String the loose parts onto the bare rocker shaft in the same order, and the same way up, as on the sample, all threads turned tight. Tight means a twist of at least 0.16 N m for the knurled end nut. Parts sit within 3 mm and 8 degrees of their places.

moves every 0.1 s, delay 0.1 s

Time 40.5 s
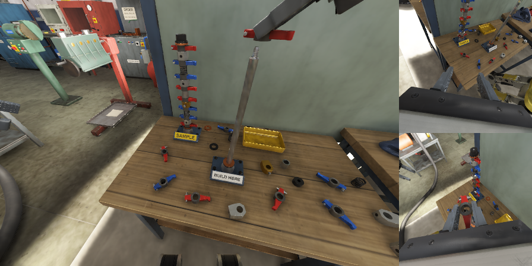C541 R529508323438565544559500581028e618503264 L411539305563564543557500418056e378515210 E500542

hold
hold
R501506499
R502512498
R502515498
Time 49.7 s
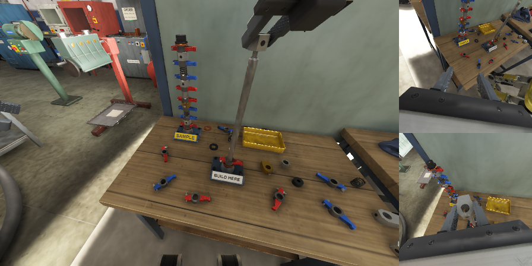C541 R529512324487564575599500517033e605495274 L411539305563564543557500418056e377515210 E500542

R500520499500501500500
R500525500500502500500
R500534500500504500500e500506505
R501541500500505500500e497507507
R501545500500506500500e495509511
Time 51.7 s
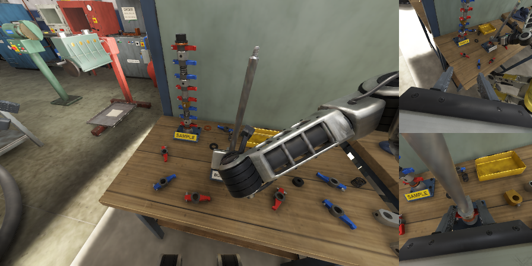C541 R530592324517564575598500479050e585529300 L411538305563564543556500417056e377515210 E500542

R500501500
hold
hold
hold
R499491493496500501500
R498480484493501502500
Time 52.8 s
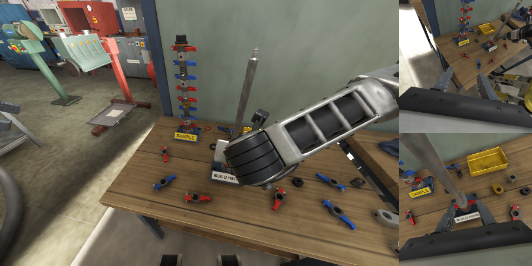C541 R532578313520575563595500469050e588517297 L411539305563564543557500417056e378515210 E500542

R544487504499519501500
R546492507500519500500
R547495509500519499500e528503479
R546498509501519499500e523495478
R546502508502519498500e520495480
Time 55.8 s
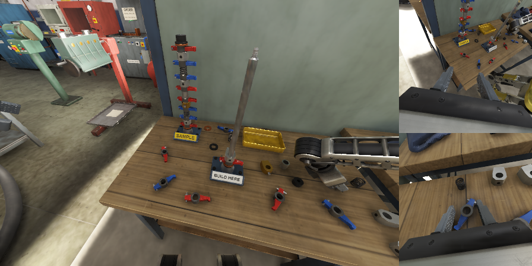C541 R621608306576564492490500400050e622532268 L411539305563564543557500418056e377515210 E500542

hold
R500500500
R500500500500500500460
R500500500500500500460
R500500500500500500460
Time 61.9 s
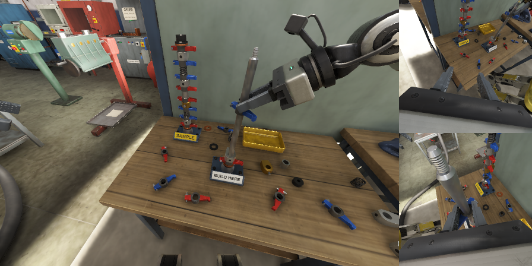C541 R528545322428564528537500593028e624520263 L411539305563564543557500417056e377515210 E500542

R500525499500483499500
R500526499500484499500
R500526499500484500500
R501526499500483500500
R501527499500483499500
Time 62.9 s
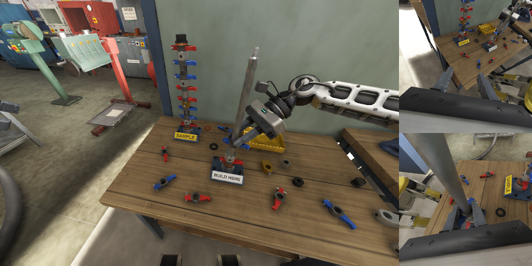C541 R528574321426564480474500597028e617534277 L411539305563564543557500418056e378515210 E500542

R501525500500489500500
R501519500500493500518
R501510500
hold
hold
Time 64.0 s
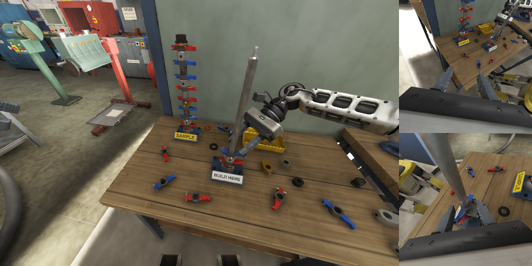C541 R533580323430564469460500592049e612538281 L411539305563564543557500417056e377515210 E500542

R526487534500507500500e496492505
R516504544500511500500
R508517548500513500500
R503524549500513500500
R499528549501513500500
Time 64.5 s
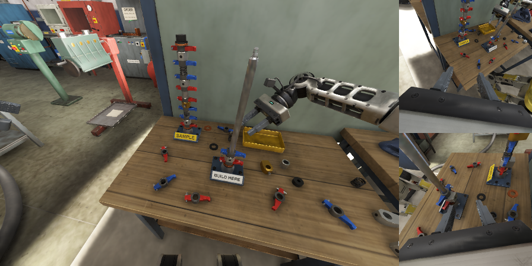C541 R544580344425564482477500597049e609537285 L411539305563564543557500418056e377515210 E500542

R496531545501513499500
R491538533500510499500
R486542520500507500500
R486536510501505500500
R490524504
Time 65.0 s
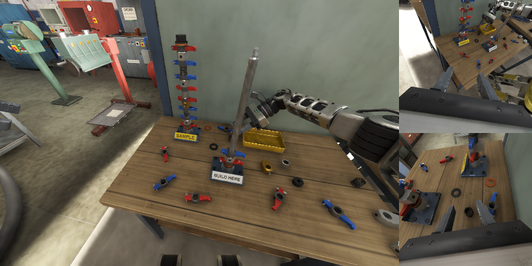C541 R540598362423564495494500600049e594547295 L411539305563564543557500418056e377515210 E500542

R495512501
hold
hold
hold
R501506499
R502511498
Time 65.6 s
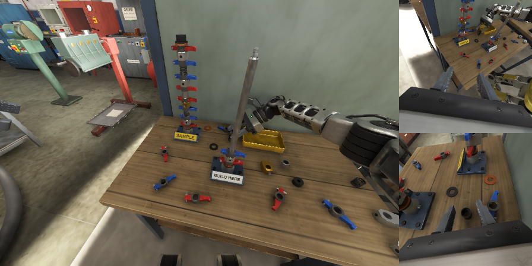C541 R538603362423564497496500600049e591550295 L411539305563564543557500418056e377515210 E500542

R501513498
R500510499
R500506499
hold
hold
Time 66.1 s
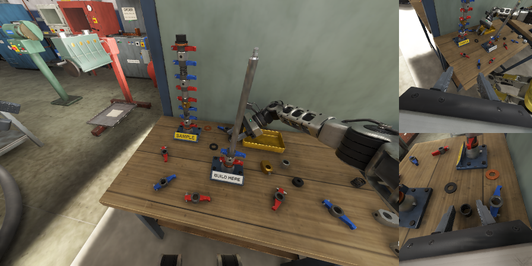C541 R538608362423564497496500600049e590552295 L411539305563564543557500417056e377515210 E500542

R500500500500500500460
R500500500500500500460
R500500500500500500468
hold
R500498500
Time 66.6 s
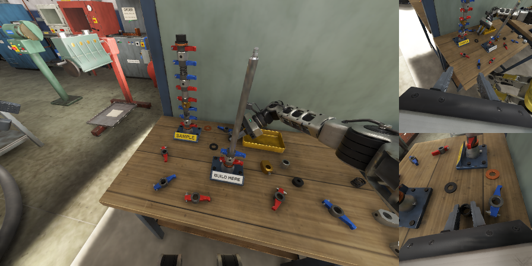C541 R538608362423564497496500600025e591553295 L411539305563564543557500417056e377515210 E500542

R500489500
R501477500
R501464499e513478499
R500454497
R499449495
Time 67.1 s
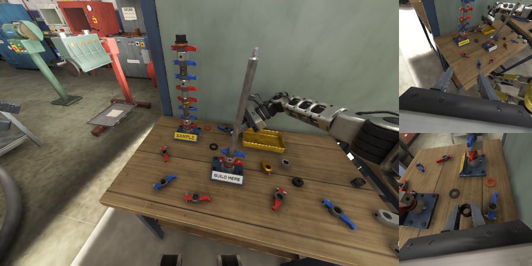C541 R539596361423564497496499600025e594547294 L411539305563564543557500417056e377515210 E500542

R500449493
R500449491499499500500
R500450489
R499451486
R500451485
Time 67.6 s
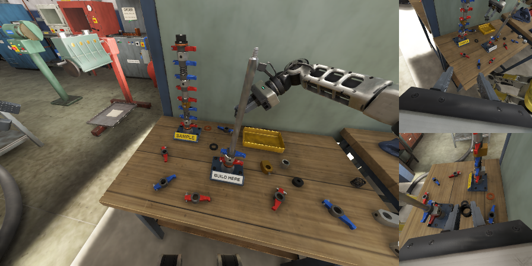C541 R538568357424565496495500600025e602534291 L411539305563564543556500417056e377515210 E500542

R500451484500499500500e509477491
R500451484e507477492
R499451483500499501500e506480492
R500451484500499501500e503480494
R501452483
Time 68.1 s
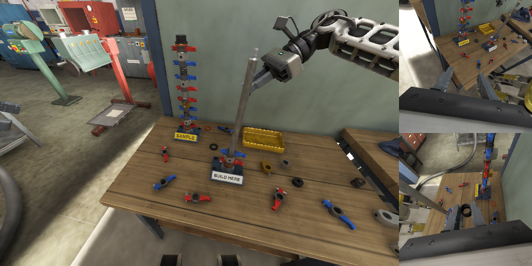C541 R538541348423564496494500600025e607522285 L411539306563564543556500417056e377515210 E500542

R500452483
R500452483500499500500
R499452482
R496455478
R491460473500499500500e500481491
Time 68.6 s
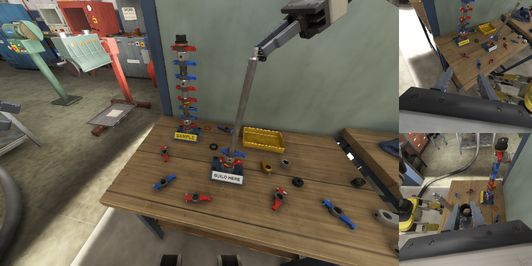C541 R538515338424564495493500600025e607512282 L411539305563564543556500417056e377515210 E500542

R483473468
R478487466
R480498473
R486503483
R493503492
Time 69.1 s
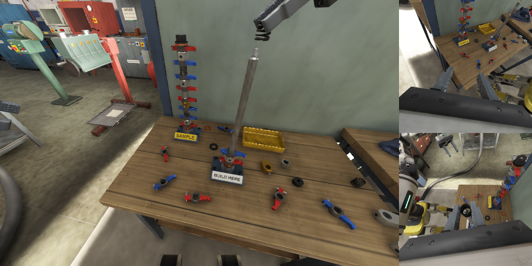C541 R529505322424565495492499600025e609506277 L411539305563564543556500417056e377515211 E500542

hold
R500501500
hold
hold
hold
R500506500
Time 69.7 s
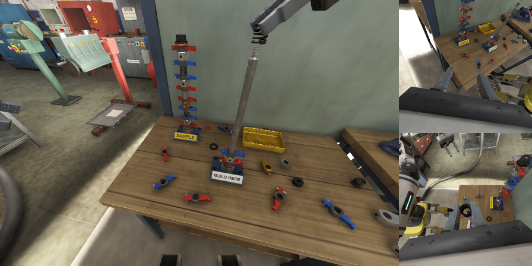C541 R528506321424564494492500600025e610507277 L411539305563564543557500417056e377515210 E500542

R499512500
R499515500
R500515500
R501519500
R500524500
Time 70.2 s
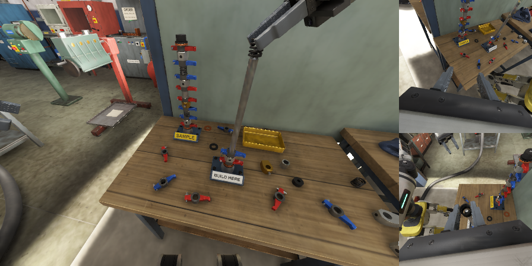C541 R527512321424564494492500600025e612509276 L411539305563564543557500417056e377515210 E500542

R500533500e508511495
R500541501e510515494
R500544500e509516495
R500544500
R501544500
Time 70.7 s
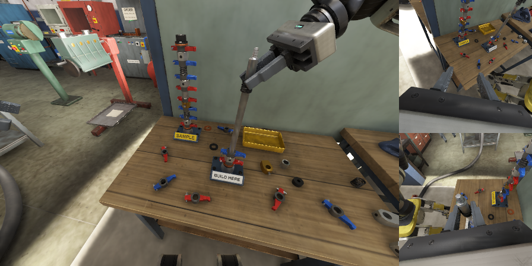C541 R527531321424564494492500600025e616517274 L411539305563564543557500417056e377515210 E500542

R501545500
R500545500
R500545500
R500544500
R500544500e501513500
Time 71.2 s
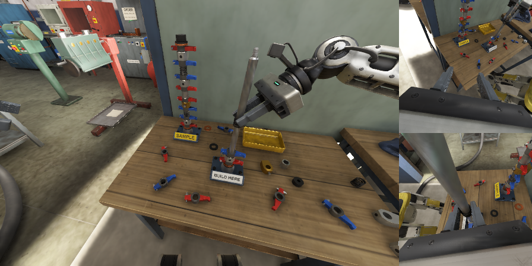C541 R527556321424564494492500600025e619527273 L411539305563564543557500417056e377515210 E500542

R500543500e500512501
R500539500e499512502
R501530500
R501520501500500500517
R500510501
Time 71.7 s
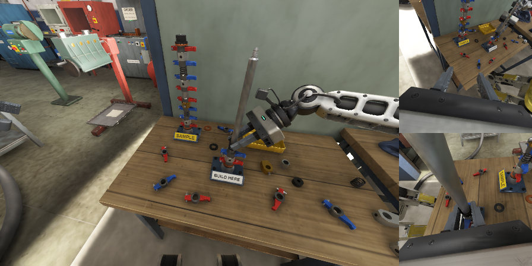C541 R527578321424564494492500600025e619534273 L411539305563564543557500417056e377515210 E500542

R500503500
hold
hold
hold
R508493501
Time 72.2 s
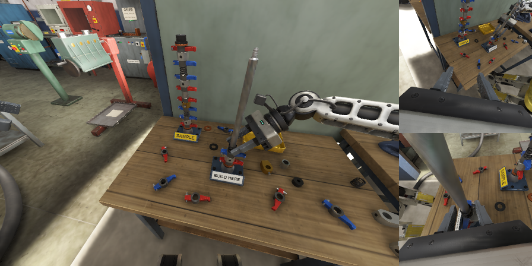C541 R527580321423564494492500600042e619535273 L411539305563564543557500418056e377515210 E500542

R518486502500500500510
R527478505500502500500
R532476511500505500500
R526485525500510500500
R516500539500514500500
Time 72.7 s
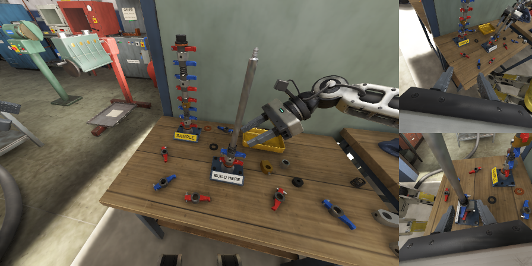C541 R540571325423564499498500600052e623533267 L411539305563564543556500417056e377515211 E500542

R506511547500517500500e492501515
R500517549500517500500e488502520
R497520548500517500500e485503522
R497521547500518500500e484503522
R497520547500518500500
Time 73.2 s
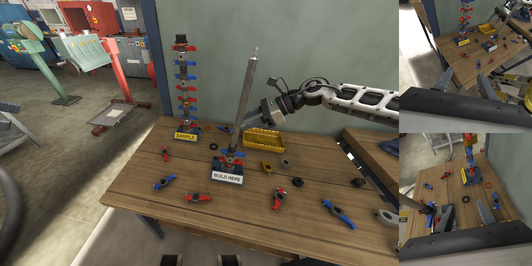C541 R542578350426564522529500596052e618533275 L411539305563564543557500418056e377515210 E500542

R497521547500518500500
R495525546501517499500
R493528543501515499500
R490533534500511500500
R488536526500508500500
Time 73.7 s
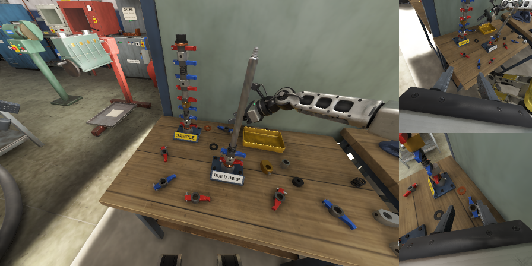C541 R540591375436564542555500583052e606537287 L411539305563564543557500418056e377515210 E500542

R490530516501506500500
R492521508
R496511503
R498504501500501500500
hold
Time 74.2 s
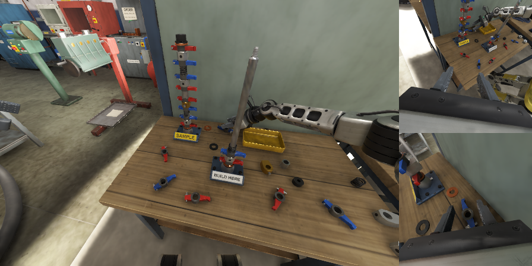C541 R536603381439564547561500579052e597545293 L411539305563564543557500418056e377515210 E500542

hold
R501506499
R502513497
R502515498
R501512499
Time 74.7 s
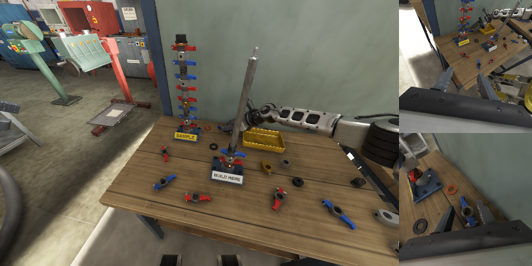C541 R536606380439564547561500579052e597547292 L411539305563564543557500417056e377515210 E500542

R500508499
hold
hold
R500500500500500500460
R500500500500500500460
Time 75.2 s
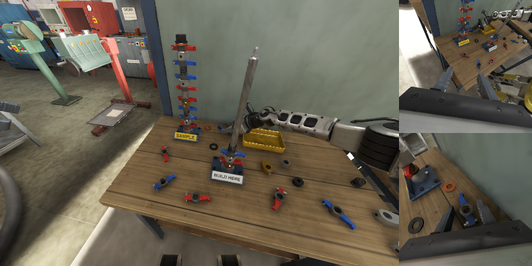C541 R536609380439564547561500579052e597549292 L411539305563564543557500417056e377515210 E500542

R500500500500500500460
R500500500500500500471
R500498500
R500487500500499500500
R500474499500498500500
R500460497500496500500
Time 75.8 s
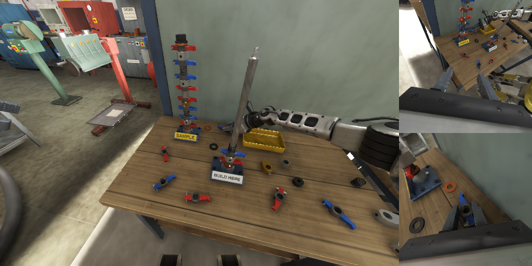C541 R536607380439564547561500579029e597548292 L411539305563564543557500417056e377515210 E500542

R499451494500493500500
R499445492500491500500e508472498
R499446488500489500500
R499447484500487500500
R499449480500485500500
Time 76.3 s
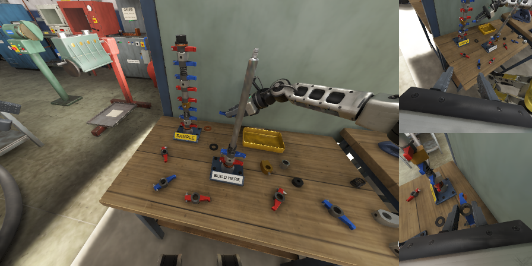C541 R536582376434564538550500587029e602535291 L411539306563564543557500418056e377515210 E500542

R499449478500483500500
R498451476500481500500
R498452476500481500500
R498453476500481501500
R499454475499481501500
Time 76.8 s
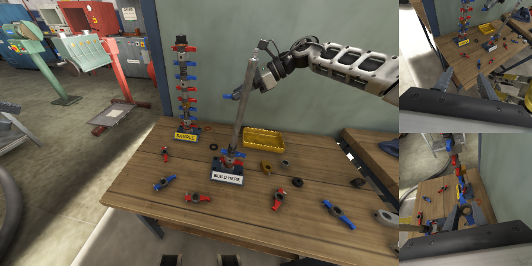C541 R536554364425565515520500598029e604526289 L411539305563564543556500417056e377515210 E500542

R499454475499481500500e488479504
R499454475500480500500
R499454475500480500500
R499453474500481500500
R499453472500481500500
